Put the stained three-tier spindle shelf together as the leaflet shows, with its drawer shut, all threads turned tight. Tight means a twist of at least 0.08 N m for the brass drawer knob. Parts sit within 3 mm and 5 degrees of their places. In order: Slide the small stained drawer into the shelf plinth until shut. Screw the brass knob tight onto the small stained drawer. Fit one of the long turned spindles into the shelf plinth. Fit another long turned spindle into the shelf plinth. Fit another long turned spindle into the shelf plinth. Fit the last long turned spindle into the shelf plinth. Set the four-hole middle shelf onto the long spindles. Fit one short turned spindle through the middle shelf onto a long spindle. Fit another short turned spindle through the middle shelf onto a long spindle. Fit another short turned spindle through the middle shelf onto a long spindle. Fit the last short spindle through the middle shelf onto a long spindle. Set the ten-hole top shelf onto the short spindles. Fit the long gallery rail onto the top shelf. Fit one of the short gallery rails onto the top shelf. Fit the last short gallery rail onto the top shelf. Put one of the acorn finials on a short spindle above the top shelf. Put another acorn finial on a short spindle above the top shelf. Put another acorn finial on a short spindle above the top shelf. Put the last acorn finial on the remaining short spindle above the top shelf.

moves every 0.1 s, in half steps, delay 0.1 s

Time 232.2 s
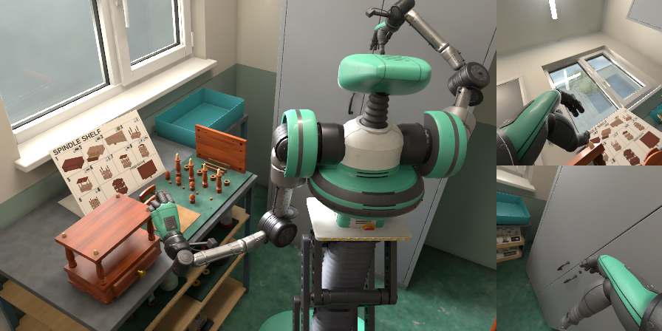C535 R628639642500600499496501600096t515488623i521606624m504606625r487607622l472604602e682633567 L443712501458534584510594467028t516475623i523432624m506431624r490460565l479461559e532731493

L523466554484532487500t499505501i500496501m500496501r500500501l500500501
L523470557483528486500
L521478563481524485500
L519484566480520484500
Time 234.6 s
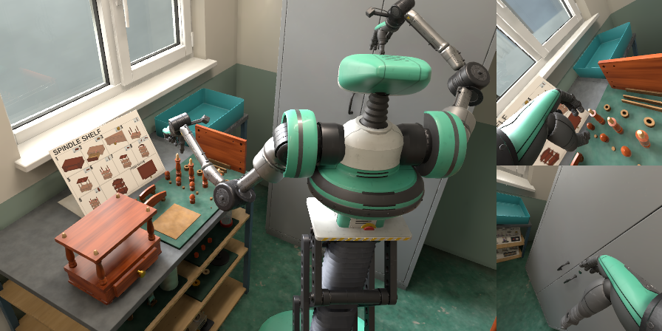C535 R628639642500600499496501600096t515488623i521606624m504606625r487607622l472604602e682633567 L438729609501599511541510409037t515479624i523428625m506427625r490460566l479461560e495717518

L476550568486496502500
L483554550490498502500
L488552534493498502500
L493542518
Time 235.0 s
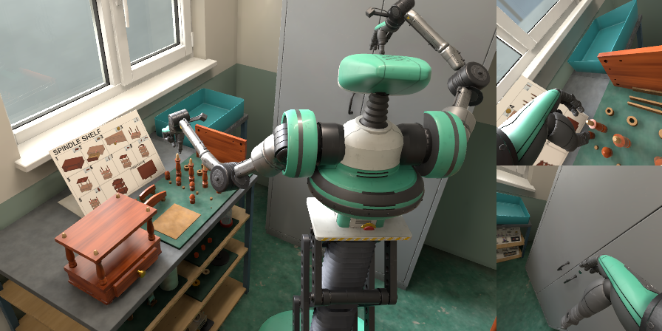C535 R628639643500600499496501600096t515488623i521606624m504606625r487607622l472604602e682633567 L434740622500600500543500410037t515479624i523428625m506427625r490460566l479461560e491709531

L498530506
L502516501
hold
hold
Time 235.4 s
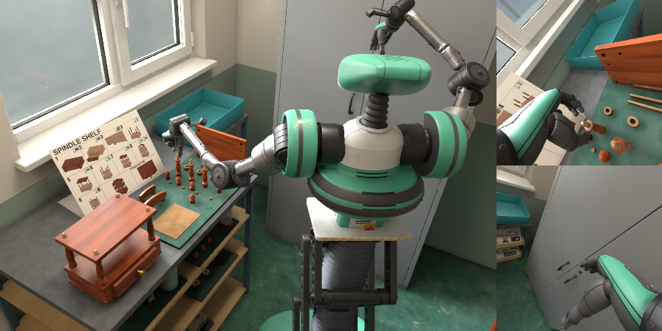C535 R628639642500600499496501600096t515488623i521606624m504606625r487607622l472604602e682633567 L434745623500600500544500410037t515479624i523428625m506427625r490460566l479461560e492708533

hold
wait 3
L497506497
L495516493
L495532493
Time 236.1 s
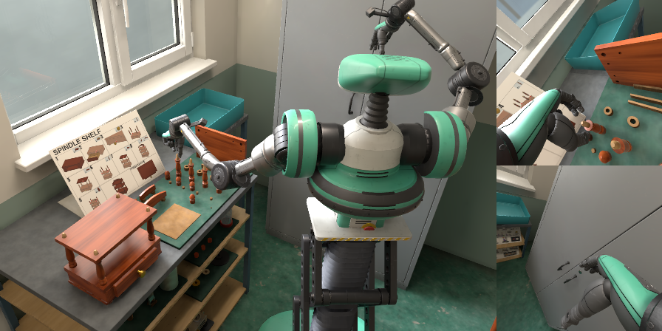C535 R628639642500600499496501600096t515488623i521606624m504606625r487607622l472604602e682633567 L434747623500600500544500410037t515479624i523428625m506427625r490460566l479461560e492709533

L498542496
L500540497
L500530497
L501516498
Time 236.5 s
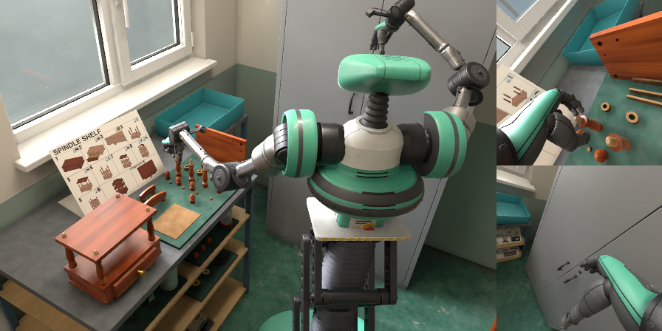C535 R628639642500600499496501600096t515488623i521606624m504606625r487607622l472604602e682633567 L433754622500600500544500410037t515479624i523428625m506427625r490460566l479461560e493709533

hold
L500500500
hold
Lt501496500i499502500m499502500
Lt500496501i499503500m499503500
Lt501490498i500504499m499504499
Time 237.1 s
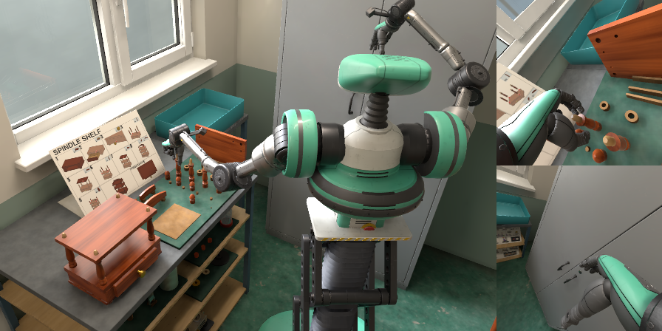C535 R628639642500600499496501600096t515488623i521606624m504606625r487607622l472604602e682633567 L433755622500600500544500410036t515479624i523428625m506428625r490460566l479461560e493710533

Lt501490498i500504499m499504499
Lt501490498i500504499m499504499
Lt501491498i500504499m499504499
Lt501491497i500504499m499504498
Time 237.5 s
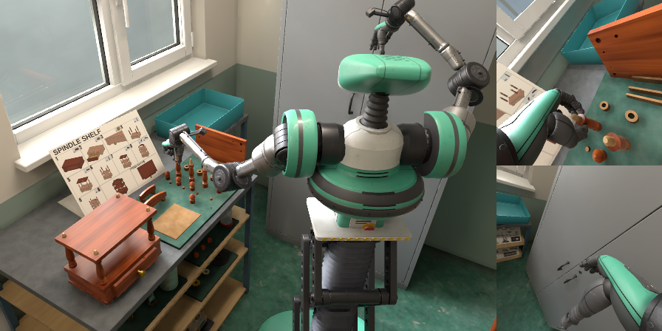C535 R628639642500600499496501600096t515488623i521606624m504606625r487607622l472604602e682633567 L433755622500600500544500410020t516467623i523433625m504433624r490460566l479461560e493710533

Lt501491497m500504498
Lt501493498i500505499
Lm500504499
hold
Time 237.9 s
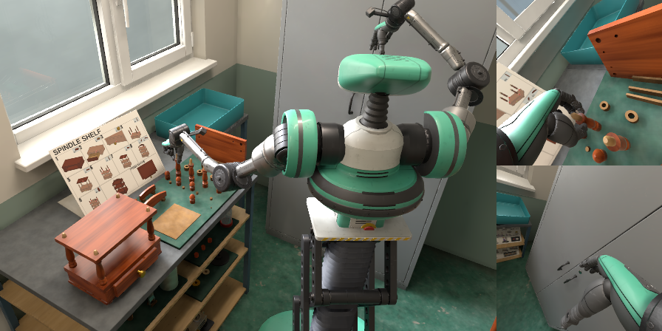C535 R628639642500600499496501600096t515488623i521606624m504606625r487607622l472604602e682633567 L433755622500600500544500410017t516466622i523432625m504435623r490460566l479461560e493710533

Lm500503499
hold
L500496500
L500488500
L500474500501500498500
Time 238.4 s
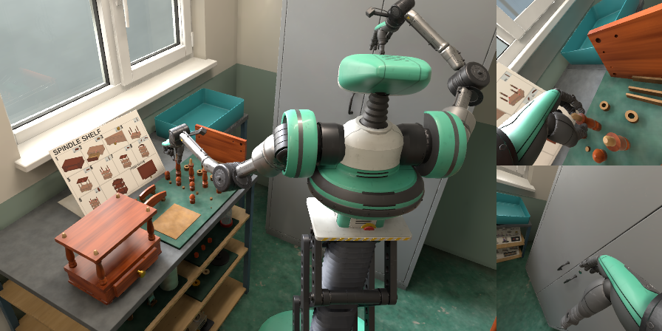C535 R628639642500600499496501600096t515488623i521606624m504606625r487607622l472604602e682633567 L433755622500600500544500410017t516466622i524433625m504436623r490460566l479461560e493710533

L499452494501498498500
L497432488504496498500
L494426472507492498500
L491432454514486496500
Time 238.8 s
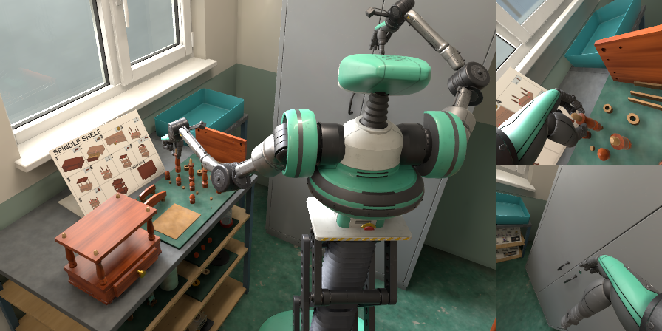C535 R628639643500600499496501600096t515488623i521606624m504606625r487607622l472604602e682633567 L433744621501600502546502411017t516466622i524433625m504436623r490460566l479461560e491710530

L487442433518480494500e513530452
L483448419523476493500e523536446
L481452413525474492500e527536447
L480456410525474492500
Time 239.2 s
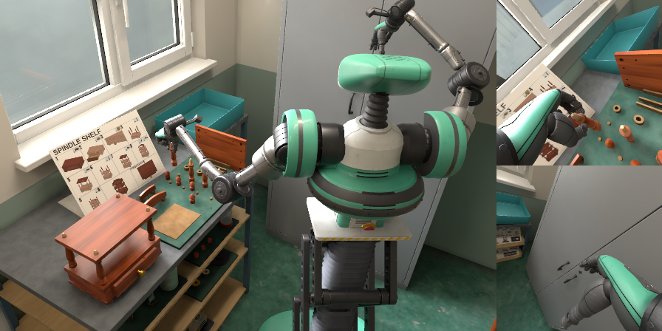C535 R628639642500600499496501600096t515488623i521606624m504606625r487607622l472604602e682633567 L430732607503599517558512420017t516466622i524433625m504436623r490460566l479461560e495717519

L479458408522476492500
L474458407519476492500
L470458407513478493500
L467458407509480495500
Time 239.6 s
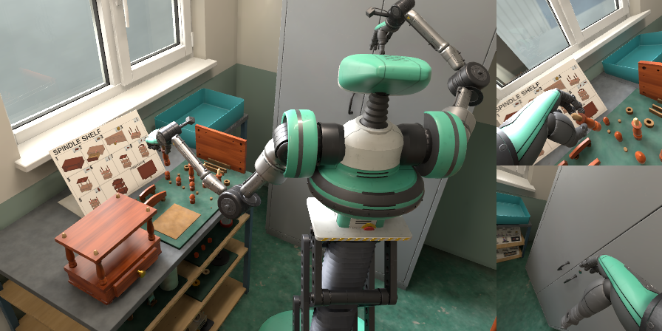C535 R628639642500600499496501600096t515488623i521606624m504606625r487607622l472604602e682633567 L425724591504595531571519432017t516466622i524433625m504436623r490460566l479461560e499721512

L466460406507482495500
L463460406504484495500
L458460405499486494500
L458460405497486495500
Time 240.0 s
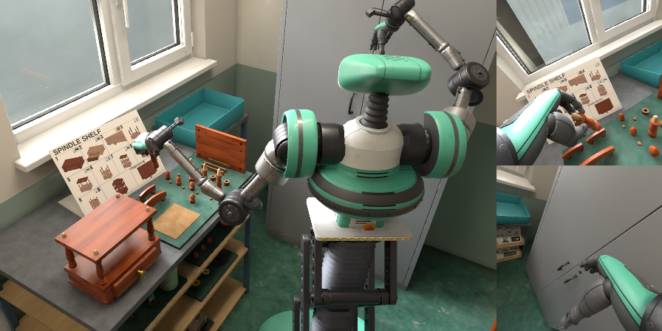C535 R628639642500600499496501600096t515488623i521606624m504606625r487607622l472604602e682633567 L418716572502593537580520443017t516466622i524433625m504436623r490460566l479461560e498721507

L457462404495486496500
L456462405494488498500
L454460404494488498500
L455462402495488496500
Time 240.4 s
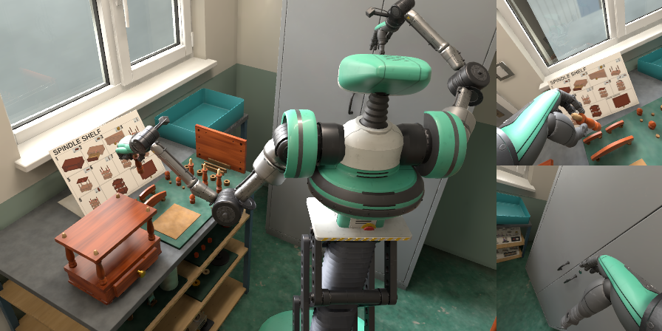C535 R628639642500600499496501600096t515488623i521606624m504606625r487607622l472604602e682633567 L408707550502594534586516451017t516466622i524433625m504436623r490460566l479461560e490715501

L457462404495488496500
L456462405493486497500
L456460405493486497500
L457462404491484498500
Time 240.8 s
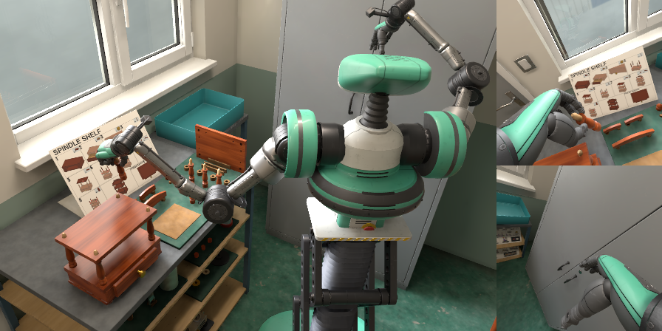C535 R628639642500600499496501600096t515488623i521606624m504606625r487607622l472604602e682633567 L398699530501595531590512459017t516466622i524433625m504436623r490460566l479461560e482707496

L455466402490482497500
L455468402487482497500
L455470402484480497500
L455472402483476496500
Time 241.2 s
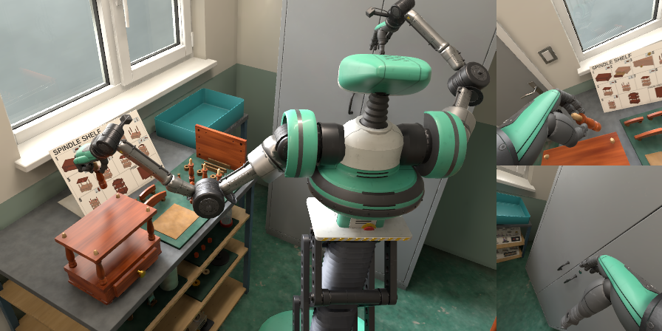C535 R628639642500600499496501600096t515488623i521606624m504606625r487607622l472604602e682633567 L390693513501597526594508468017t516466622i524433625m504436623r490460566l479461560e477700493

L455474402480474497500
L456478405478474498500
L459486411478474498500
L464496420481476498500
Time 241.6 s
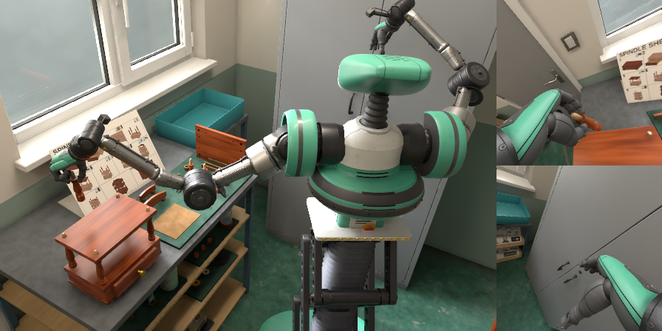C535 R628639642500600499496501600096t515488623i521606624m504606625r487607622l472604602e682633567 L379687490500599512599502486017t516466622i524433625m504436623r490460566l479461560e470686488

L470510435483480499500
L476524450486484499500
L485538465490488500500
L490546477493494502500
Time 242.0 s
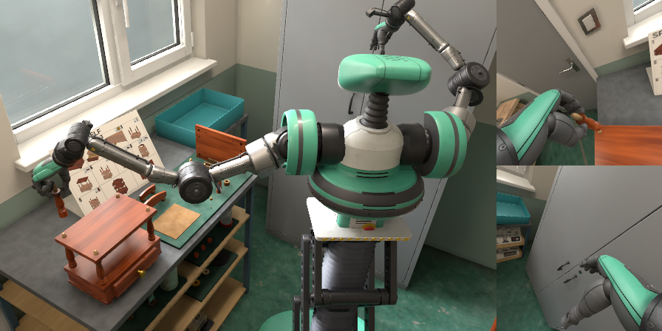C535 R628639642500600499496501600096t515488623i521606624m504606625r487607622l472604602e682633567 L373690478501600502600499498017t516466622i524433625m504436623r490460566l479461560e469682487

L496542489496498502500
L498528499
L500514500
hold
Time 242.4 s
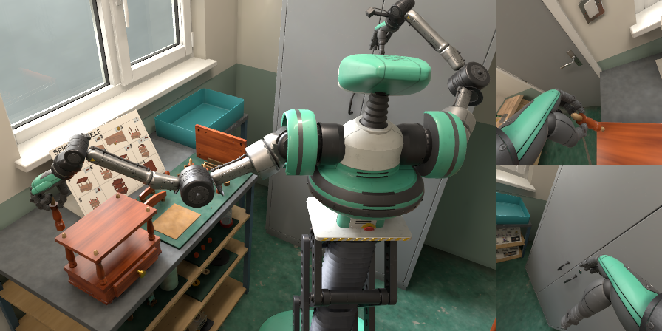C535 R628639642500600499496501600096t515488623i521606624m504606625r487607622l472604602e682633567 L372698476501600500600499500017t516466622i524433625m504436623r490460566l479461560e471686486

L500500500
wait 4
L503500500
L503504500502500501500
L503510500e509510489
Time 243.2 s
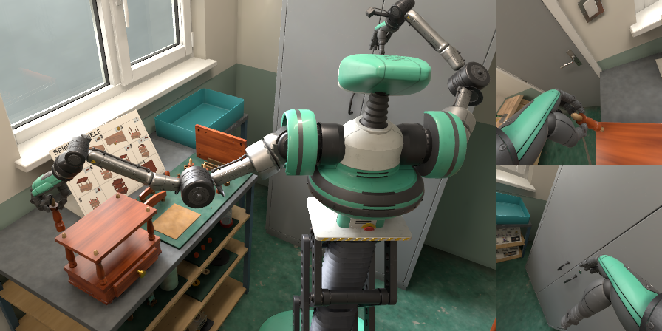C535 R628639642500600499496501600096t515488623i521606624m504606625r487607622l472604602e682633567 L372698475500600500600500500017t516466622i524433625m504436623r490460566l479461560e471686486

L504510498502500501500e510512490
L504510498502500501500
L506510499503500503500
L503510500
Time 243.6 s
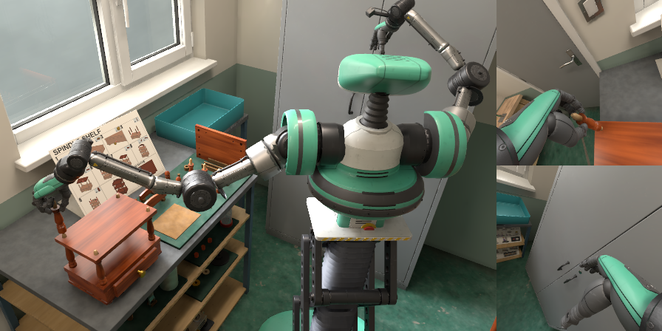C535 R628639642500600499496501600096t515488623i521606624m504606625r487607622l472604602e682633567 L373700475499600501600501500017t516466622i524433625m504436623r490460566l479461560e472688485

L503512500
L500512500
L500512500
L500510500
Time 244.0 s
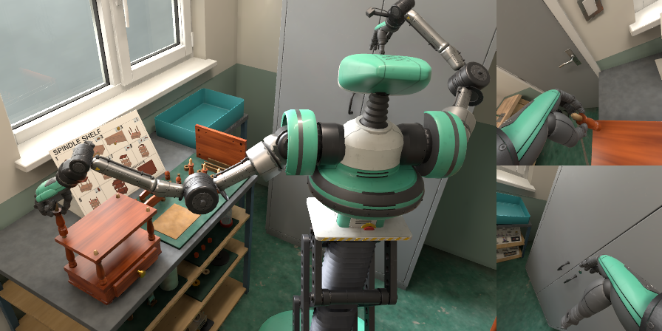C535 R628639642500600499496501600096t515488623i521606624m504606625r487607622l472604602e682633567 L374703475499600502600501500017t516466622i524433625m504436623r490460566l479461560e473690485

L500510500
L500508500
L500508500
L501506498
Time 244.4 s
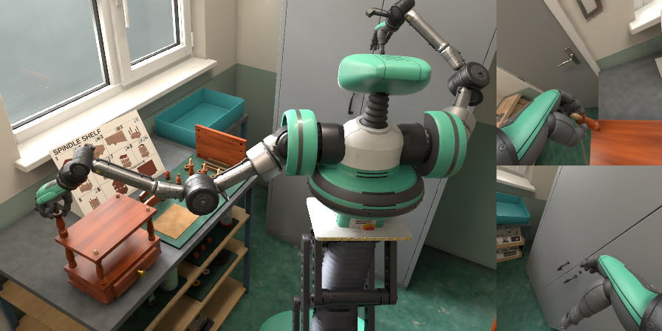C535 R628639642500600499496501600096t515488623i521606624m504606625r487607622l472604602e682633567 L373705475499600502600501500017t516466622i524433625m504436623r490460566l479461560e474691485

L501506498
L500506500
L500500500
L500498500
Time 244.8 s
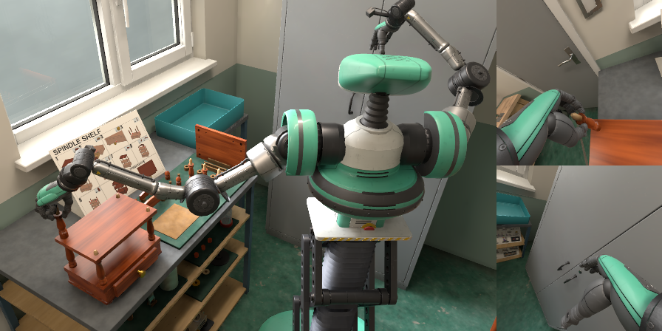C535 R628639642500600499496501600096t515488623i521606624m504606625r487607622l472604602e682633567 L373706475498600502600502500017t516466622i524433624m504436623r490460566l479461560e474692485

hold
hold
hold
hold
Lt500496498
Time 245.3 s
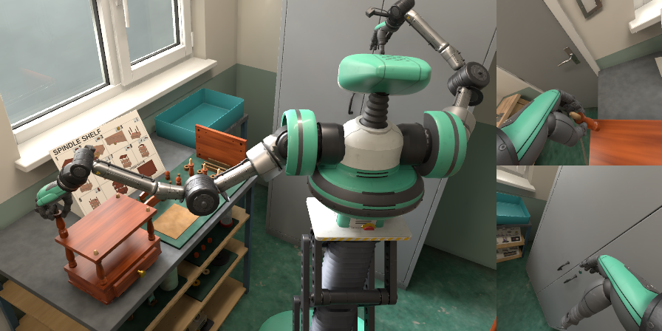C535 R628639642500600499496501600096t515488623i521606624m504606625r487607622l472604602e682633567 L373706475499600502600501500014t517464622i524434624m504437622r490460566l479461560e474692485

L500498500t500498500i500501500m500501500
L500496500t500501500i500499500m500499500
L500494500t500501500
L500486500t500502500i500498500m500498500
L500476500t500502500i500497500m500497500
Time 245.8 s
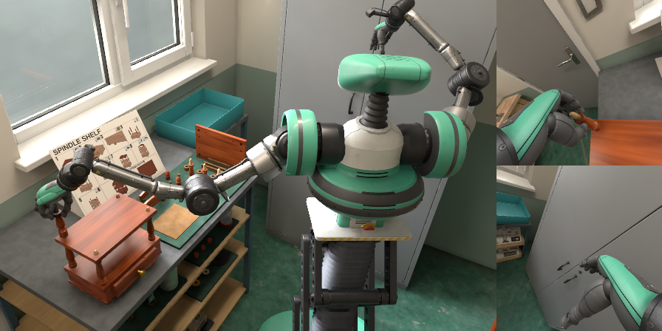C535 R628639642500600499496501600096t515488623i521606624m504606625r487607622l472604602e682633567 L373705475499600502600501500017t516466622i524433624m504435623r490460566l479461560e473691485

L502456501t500504500i500496500m500496500
L503440503
L507436513500502500500t500505500
L516446528500506500500t499506501m501498501
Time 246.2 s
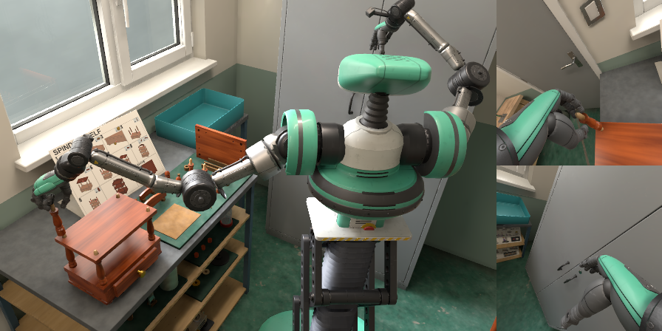C535 R628639642500600499496501600096t515488623i521606624m504606625r487607622l472604602e682633567 L374694476499600502600502500025t516470622i524429624m504431623r490460566l479461560e471686485

L528470551498512499500t499507502i500499501m502497502
L536496570498516499500t499506502m502497502
L544518586500520500500
L549528596501522498500t500502500m501499501
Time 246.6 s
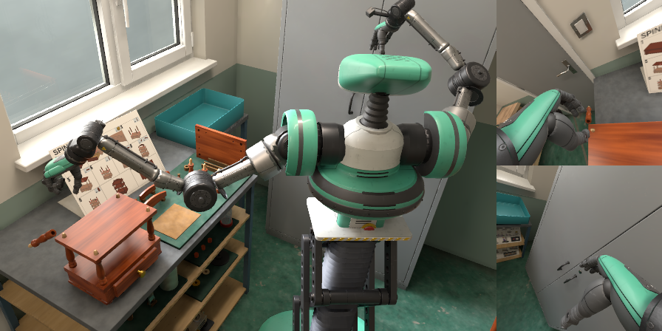C535 R628639642500600499496501600096t515488623i521606624m504606625r487607622l472604602e682633567 L381691489498600501599502489035t515478624i524428625m506428625r490460566l479461560e474692487

L551534600501524498500t500501500
L552534598501524498500m500499500
L552534598501522498500e528542507
L552532598501522498500
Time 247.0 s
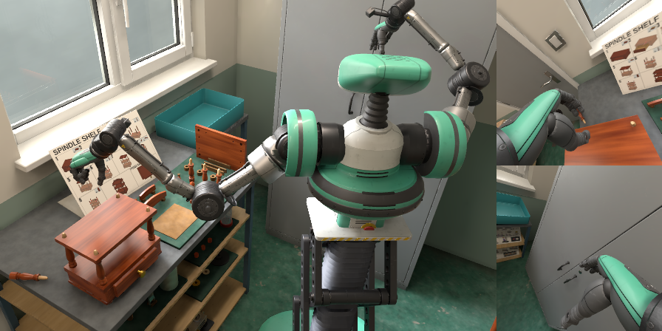C535 R628639642500600499496501600096t515488623i521606624m504606625r487607622l472604602e682633567 L390697507498600501597502475037t515479624i524428625m506427625r490460566l479461560e478700489

L552532598501524498500
L551532600501524498500i500499500
L551534600501524498500
L552534598501524498500
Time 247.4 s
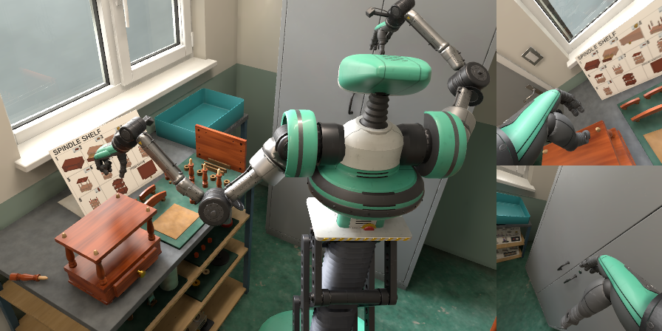C535 R628639642500600499496501600096t515488623i521606624m504606625r487607622l472604602e682633567 L403704529499600500591502458037t515479624i524427625m506427625r490460566l479461560e484709492

L552532598501522498500
L550532597501522498500
L550532597501522498500
L550530597501522498500
